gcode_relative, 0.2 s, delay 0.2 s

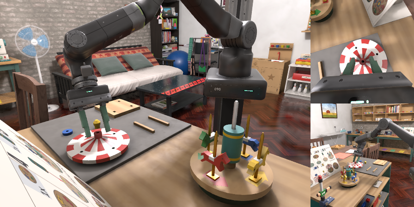R 663 -380 67, 33 38 -86, 75 -66 0, 44. Base. Camera 1096 -72 325, -89 -29 -34, -30 95 -3

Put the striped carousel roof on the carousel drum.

G91 G1 X-0.2 Y-0.4 Z-0.4 A0.0 B0.0 C0.0 S13.6
